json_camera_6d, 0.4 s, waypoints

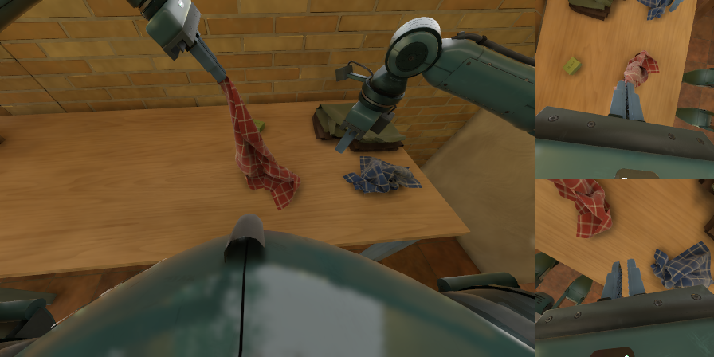R 185 -81 437, -13 52 84, 64 -61 47, 11. L -99 -214 361, 50 40 77, 9 86 -50, 2. Base. Head -5 52. Camera 493, 0 -62 -79
{"right": {"position": [0.185, -0.081, 0.437], "rotation": [-0.761, -0.597, 0.253, 0.635, -0.610, 0.474], "gripper": 0.011}, "left": {"position": [-0.099, -0.214, 0.361], "rotation": [0.864, -0.316, -0.391, 0.088, 0.862, -0.500], "gripper": 0.002}, "base": [0.000, 0.000, 0.000], "head": [-0.090, 0.907]}

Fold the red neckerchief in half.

{"right": {"position": [0.184, -0.082, 0.437], "rotation": [-0.761, -0.597, 0.253, 0.635, -0.610, 0.473], "gripper": 0.011}, "left": {"position": [-0.087, -0.264, 0.288], "rotation": [0.724, -0.374, -0.579, 0.061, 0.872, -0.487], "gripper": 0.000}, "base": [0.000, 0.000, 0.000], "head": [-0.091, 0.907]}
